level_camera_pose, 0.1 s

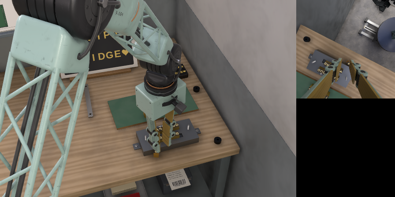R 26 1004 830, 1 100 0, -80 1 -60, 30. Base. Camera 1077, -1 70 71, 100 1 0
R506751457501600500420501440030 B500500500

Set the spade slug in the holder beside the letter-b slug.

R504754455500600500409500458030
